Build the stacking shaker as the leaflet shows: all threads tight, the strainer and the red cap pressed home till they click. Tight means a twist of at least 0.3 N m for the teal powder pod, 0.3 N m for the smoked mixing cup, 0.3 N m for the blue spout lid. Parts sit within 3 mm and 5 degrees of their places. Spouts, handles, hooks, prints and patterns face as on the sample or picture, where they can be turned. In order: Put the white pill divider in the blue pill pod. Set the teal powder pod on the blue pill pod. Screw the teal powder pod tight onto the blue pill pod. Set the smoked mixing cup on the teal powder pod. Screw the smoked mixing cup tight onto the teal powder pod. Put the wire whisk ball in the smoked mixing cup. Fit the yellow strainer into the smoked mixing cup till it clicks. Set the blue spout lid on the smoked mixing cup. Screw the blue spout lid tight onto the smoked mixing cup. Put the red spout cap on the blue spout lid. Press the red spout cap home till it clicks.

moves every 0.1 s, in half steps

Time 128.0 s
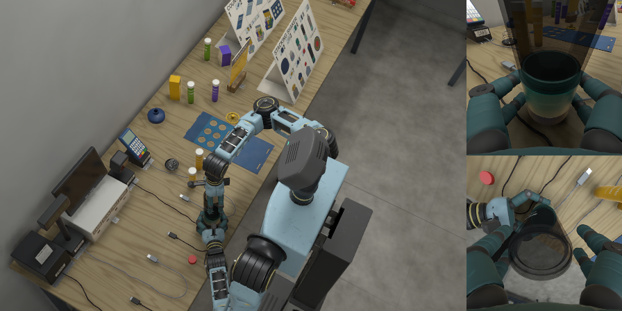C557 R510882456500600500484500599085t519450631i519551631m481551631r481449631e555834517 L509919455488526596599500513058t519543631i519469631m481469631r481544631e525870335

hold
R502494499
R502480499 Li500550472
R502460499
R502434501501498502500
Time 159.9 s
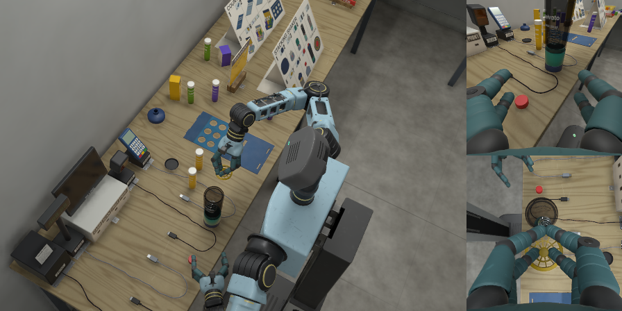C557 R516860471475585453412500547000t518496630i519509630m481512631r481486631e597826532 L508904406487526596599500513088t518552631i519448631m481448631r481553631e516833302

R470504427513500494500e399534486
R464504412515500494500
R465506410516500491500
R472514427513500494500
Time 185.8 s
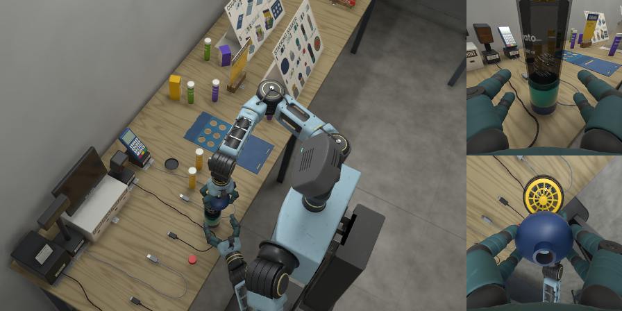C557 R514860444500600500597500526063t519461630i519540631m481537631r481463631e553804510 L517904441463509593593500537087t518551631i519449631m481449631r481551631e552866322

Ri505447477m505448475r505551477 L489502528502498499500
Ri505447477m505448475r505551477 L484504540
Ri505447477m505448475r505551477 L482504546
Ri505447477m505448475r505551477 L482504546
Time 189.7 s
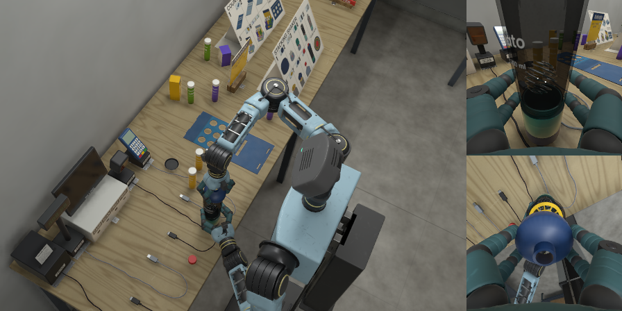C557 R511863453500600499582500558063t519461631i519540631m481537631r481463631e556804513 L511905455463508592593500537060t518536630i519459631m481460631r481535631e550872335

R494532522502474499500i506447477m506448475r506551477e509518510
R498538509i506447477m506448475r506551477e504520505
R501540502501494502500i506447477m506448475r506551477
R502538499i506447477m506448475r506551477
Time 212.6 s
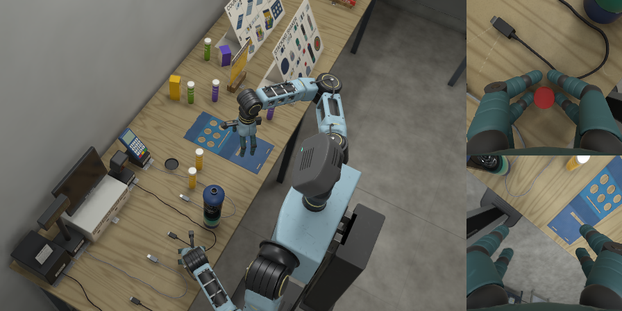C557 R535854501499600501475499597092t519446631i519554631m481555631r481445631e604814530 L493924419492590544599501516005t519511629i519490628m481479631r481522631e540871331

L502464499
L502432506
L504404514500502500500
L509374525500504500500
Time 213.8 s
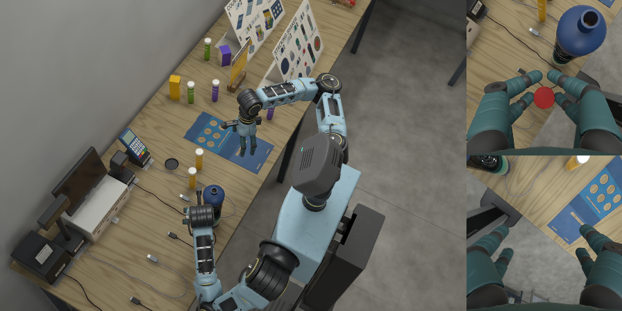C557 R535854501499600501475499597092t519446631i519554631m481555631r481445631e604814530 L498865432496590544600501507005t519511629i519490628m481479631r481522631e510866352

L557348526500522500500e362384571
L570360522500528500500e382378567
L576380519499530498500e406380559
L563424520499530498500e439408541
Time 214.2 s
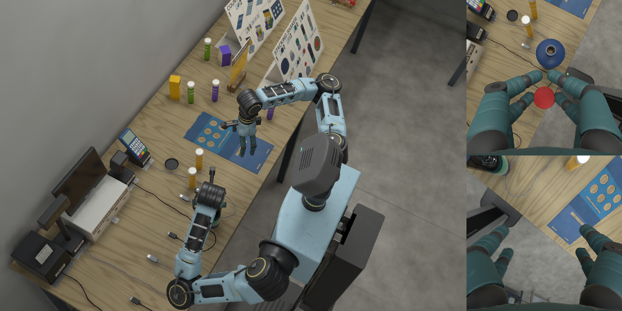C557 R535854501499600501475499597092t519446631i519554631m481555631r481445631e604814530 L508842436501590544600502494005t519511629i519490628m481479631r481522631e490848363

L543472521499528498500e465444516
L509534526501524498500e481474470
L483578528501520498500e487484437
L471588522501514498500e494494433
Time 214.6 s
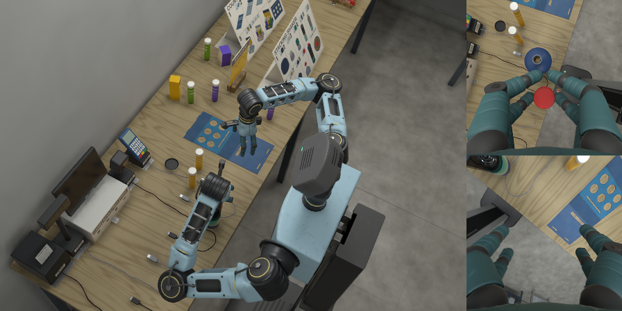C557 R535854501499600501475499597092t519446631i519554631m481555631r481445631e604814530 L512843441507590542598502480005t519511629i519490628m481479631r481522631e485841362

L471576516e499500451
L481546507e503508472
L493524504502502499500
hold
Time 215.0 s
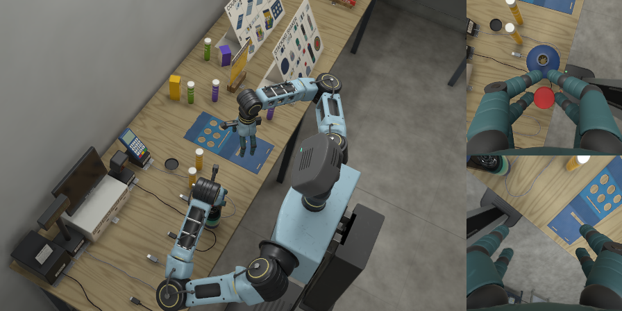C557 R535854501499600501475499597092t519446631i519554631m481555631r481445631e604814530 L508852443509590542597501476005t519511629i519490628m481479631r481522631e485841356

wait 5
L501498496
hold
hold
hold
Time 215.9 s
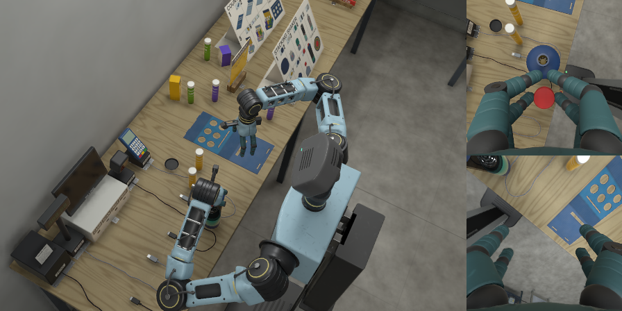C557 R535854501499600501475499597092t519446631i519554631m481555631r481445631e604814530 L508853443510590543597501476005t519511629i519490628m481479631r481522631e485841355

L503500512
L506504531
L512508561499498498500
L516512581
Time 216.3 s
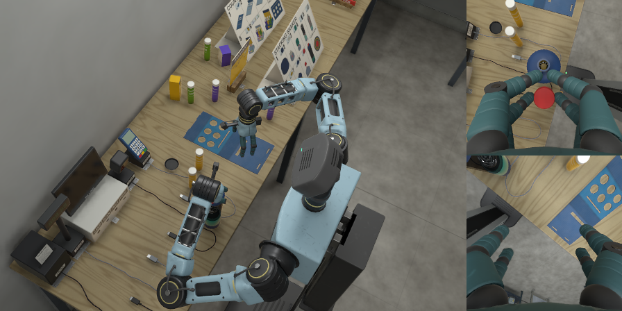C557 R535854501499600501475499597092t519446631i519554631m481555631r481445631e604814530 L509853447510590543597501476005t519511629i519490628m481479631r481522631e486841359

L517518576
L514526558
L509532533
L505532511
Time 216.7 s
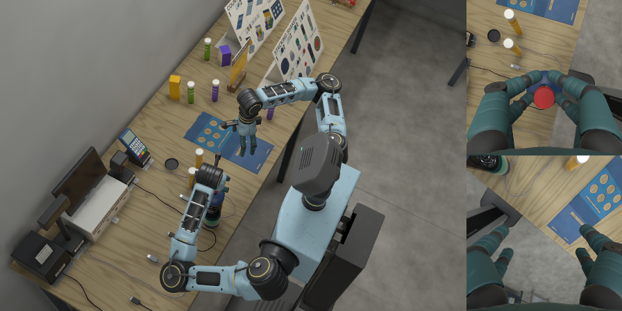C557 R535855501499600501475499597092t519446631i519554631m481555631r481445631e604814530 L511857458510590542597500477005t519511629i519490628m481479631r481522631e487842369

L502524499
hold
hold
hold
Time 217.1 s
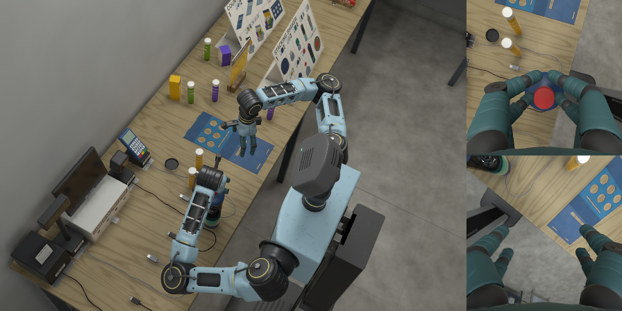C557 R535854501499600501475499597092t519446631i519554631m481555631r481445631e604814530 L511860458510590542597500477005t519511629i519490628m481479631r481522631e488843368

hold
hold
hold
L501502498
L501506498
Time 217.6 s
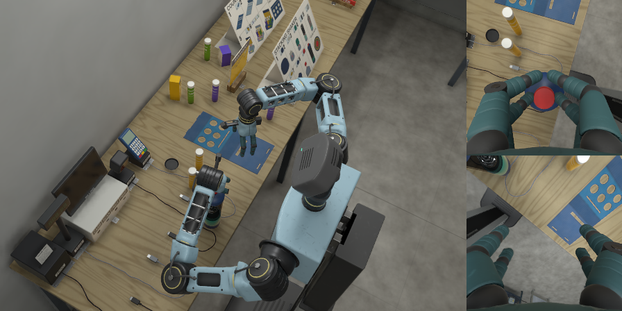C557 R535854501499600501475499597092t519446631i519554631m481555631r481445631e604814530 L511860459510590543597500477005t519511629i519490628m481479631r481522631e488843368

L501510498
L501512498
L501512498
L501512498
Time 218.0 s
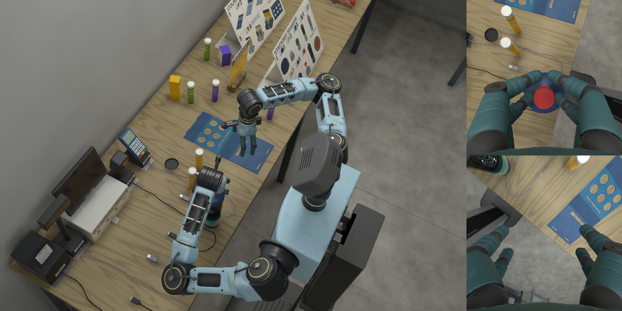C557 R535854501499600501475499597092t519446631i519554631m481555631r481445631e604814530 L511862459510590542597500477005t519511629i519490628m481479631r481522631e488844368

L501510498
hold
hold
hold
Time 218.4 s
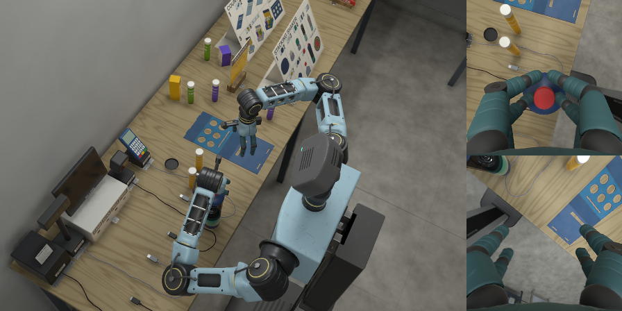C557 R535854501499600501475499597092t519446631i519554631m481555631r481445631e604814530 L511863459510590543597500477005t519511629i519490628m481479631r481522631e488845367

hold
hold
Lt500501500i500499500m500510497r500490497
Lt500507502i500493502m500504499r500495499
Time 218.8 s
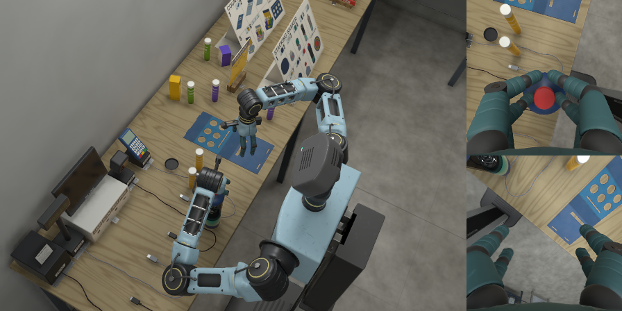C557 R535854501499600501475499597092t519446631i519554631m481555631r481445631e604814530 L511863459510590542597500477006t519512629i519490628m481479631r481522631e488845367

Lt500513502i500486503m500497500r500502500
Lt500514502i500484503m500494500r500505500
Lr500505500
hold
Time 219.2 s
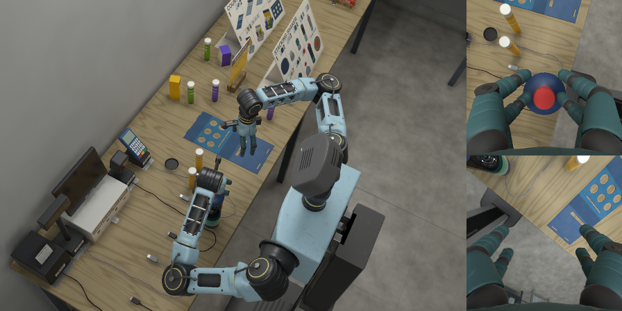C557 R535854501499600501475499597092t519446631i519554631m481555631r481445631e604814530 L511864459510590542597500477035t519526631i519474631m481473631r481526631e488845367

hold
Li500499500
L501494498
L501486498
L503476497
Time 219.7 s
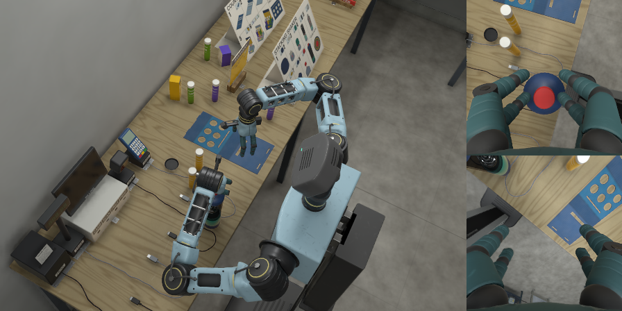C557 R535854501499600501475499597092t519446631i519554631m481555631r481445631e604814530 L511863459510590543597500477037t519527631i519473631m481473631r481527631e488845367

L503470495
L503472495
hold
hold
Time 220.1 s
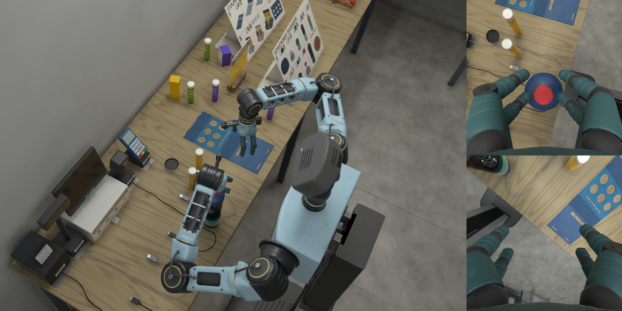C557 R535854501499600501475499597092t519446631i519554631m481555631r481445631e604814530 L511859459510590543597500477038t519527631i519473631m481473631r481527631e488843369

hold
hold
Lt500495500i500505500m500505500r500495500
Lt500488500i500512500m500512500r500487500
Lt500488500i500512500m500512500
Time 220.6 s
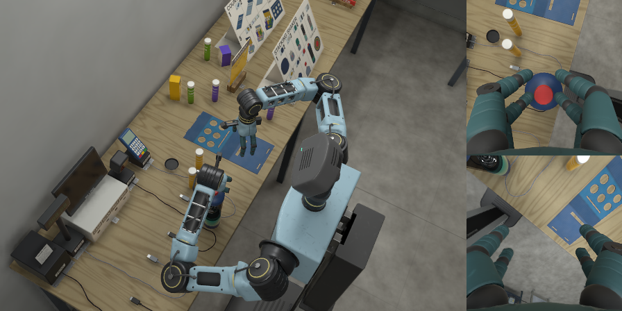C557 R535854501499600501475499597092t519446631i519554631m481555631r481445631e604814530 L511859459510590542597500477023t519519631i519480631m481479631r481520631e488843369

Lt500489500i500513500m500512500r500487500
Lt500497499i500505499m500505499r500495499
Lt500496500i500504500m500503500r500496500
Lt500497499i500504499m500504499r500496499
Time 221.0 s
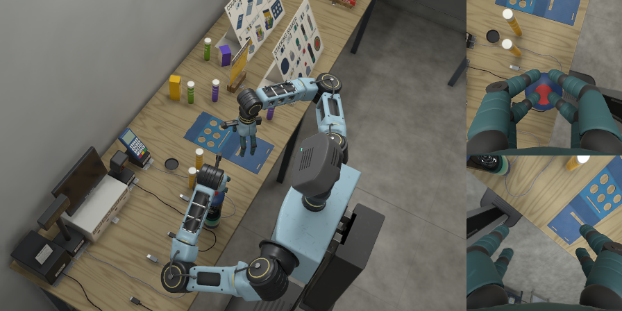C557 R535854501499600501475499597092t519446631i519554631m481555631r481445631e604814530 L511859459510590543597500477007t519512631i519488631m481487631r481512631e488843369

Lt500494498i500508497m500508497r500492497
Lt500499500i500502500m500501500r500498500
L501502498t500497499i500505498m500504498r500495498
L501506498t500501501i500499501m500499501r500501501
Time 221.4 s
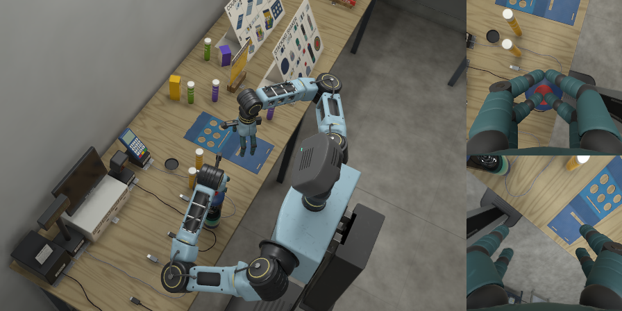C557 R535854501499600501475499597092t519446631i519554631m481555631r481445631e604814530 L511859459510590543597500477000t519508630i519493630m481492629r481507630e488843369

L501508498t500502501i500497501m500499501r500503501
L501510498
L501510498i500498501m500499501r500502501
L501512498
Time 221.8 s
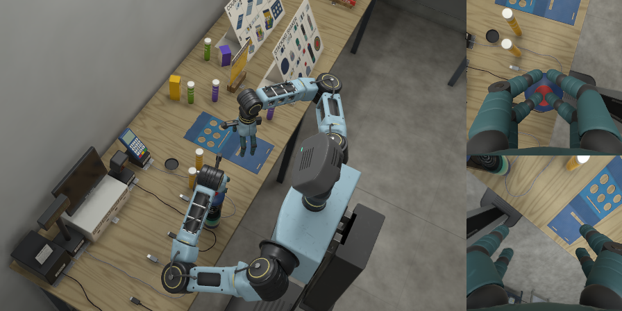C557 R535854501499600501475499597092t519446631i519554631m481555631r481445631e604814530 L511860459510590543597500477004t519510631i519490631m481491630r481509630e488843369

L501516498r500502501
L499520498m500499501
L499522498
L499524498
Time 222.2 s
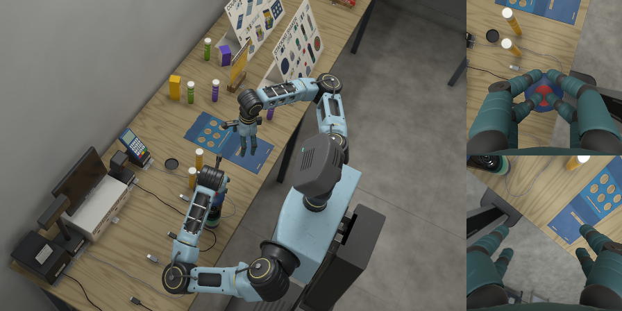C557 R535854501499600501475499597092t519446631i519554631m481555631r481445631e604814530 L511860459509590543597501477004t519510631i519490631m481491630r481509630e488844368

L499528498m500498502
L500530500r500503502
L498500499500500500500r500503503
L499500498499500498500
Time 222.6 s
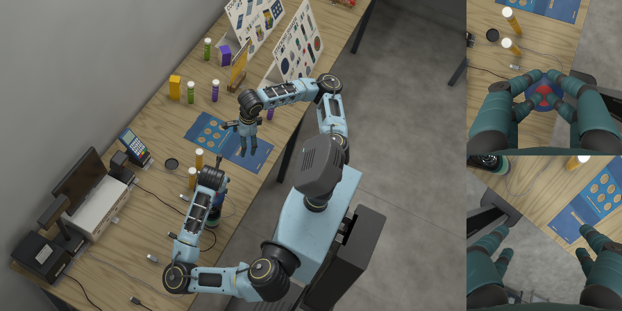C557 R535854501499600501475499597092t519446631i519554631m481555631r481445631e604814530 L511860458509590542597501477004t519510631i519490631m481491630r481509630e488843369

Lm500497503
hold
Lr500504502
R503498495
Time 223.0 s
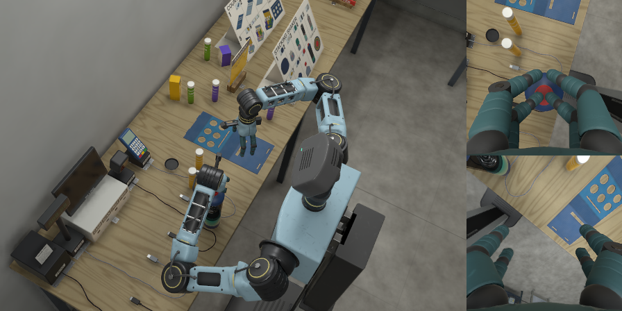C557 R535854501499600501475499597092t519446631i519554631m481555631r481445631e604814530 L511860459510590542597500477004t519510631i519490631m481491631r481509631e488843369

L501504498m500496502
hold
Lt500502500i500498500m500493501r500506501
L501496498t500514500i500486500m500479500r500520500
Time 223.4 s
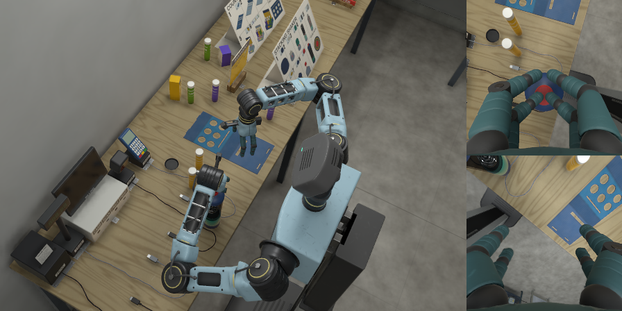C557 R535855501499600501475499597092t519446631i519554631m481555631r481445631e604814530 L511860459510590542597500477007t519512631i519489631m481490631r481510631e488843369

L503482497t500525500i500475500m500463499r500536499
L494466487t500524500i500475500m500460497r500540497
L482452474m500482498r500518498
L457458447m500499499r500501499
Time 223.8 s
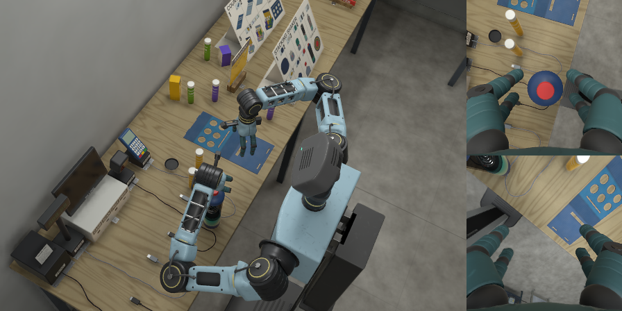C557 R535855501499600501475499597092t519446631i519554631m481555631r481445631e604814530 L510855457510590542597500477057t519537631i519464631m481455630r481545630e487842369

L433472421m500507501r500493501
L422486397i500499500
L426492381
L446480378
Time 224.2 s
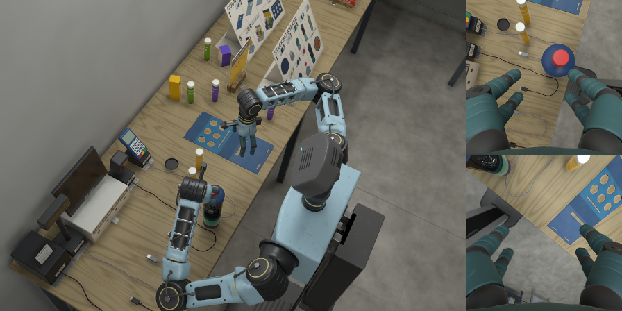C557 R535854501499600501475499597092t519446631i519554631m481555631r481445631e604814530 L498852441510590543597500477060t519538631i519462631m481461631r481539631e485841354

L470460382
L487434398
L493414419
L495416443e486448471
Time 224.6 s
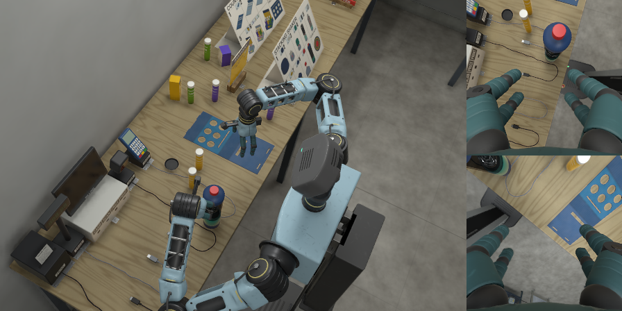C557 R535854501499600501475499597092t519446631i519554631m481555631r481445631e604814530 L495842426510590543597500477060t519538631i519462631m481462631r481538631e486836340

L496430464e484446479
L498456478e489456482
hold
hold
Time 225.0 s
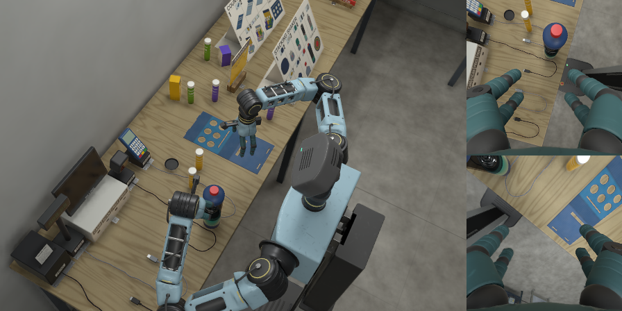C557 R535854501499600501475499597092t519446631i519554631m481555631r481445631e604814530 L494835422510590543597500477060t519538631i519462631m481462631r481538631e484829336

L501496498
hold
hold
hold
